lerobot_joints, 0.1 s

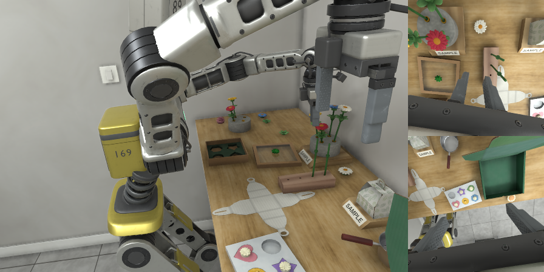R joints 1 141 6 69 139 -111 -9, 323 -461 1243, 0 0 -100, 0 -100 0, 110. L joints 103 7 -87 59 -84 97 35, 541 21 1015, 7 -2 -100, -29 -96 0, 28. Torso joints 348. Base. Camera 80 -827 1418, 9 90 -43, 99 -14 -9
{"right_j1.pos": 1.3, "right_j2.pos": 141.4, "right_j3.pos": 5.7, "right_j4.pos": 69.3, "right_j5.pos": 138.5, "right_j6.pos": -110.8, "right_j7.pos": -9.1, "right_grip.pos": 100, "left_j1.pos": 102.8, "left_j2.pos": 7.0, "left_j3.pos": -87.2, "left_j4.pos": 58.6, "left_j5.pos": -83.7, "left_j6.pos": 97.0, "left_j7.pos": 35.4, "left_grip.pos": 25, "t1.pos": 348.0, "forward.pos": 0.0, "left.pos": 0.0, "turn_left.pos": 0.0}

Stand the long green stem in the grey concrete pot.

{"right_j1.pos": 1.3, "right_j2.pos": 141.4, "right_j3.pos": 5.7, "right_j4.pos": 69.3, "right_j5.pos": 138.6, "right_j6.pos": -110.8, "right_j7.pos": -9.1, "right_grip.pos": 100, "left_j1.pos": 101.3, "left_j2.pos": -2.7, "left_j3.pos": -87.2, "left_j4.pos": 46.0, "left_j5.pos": -85.0, "left_j6.pos": 94.8, "left_j7.pos": 19.2, "left_grip.pos": 25, "t1.pos": 348.0, "forward.pos": -0.1, "left.pos": 0.0, "turn_left.pos": 0.0}
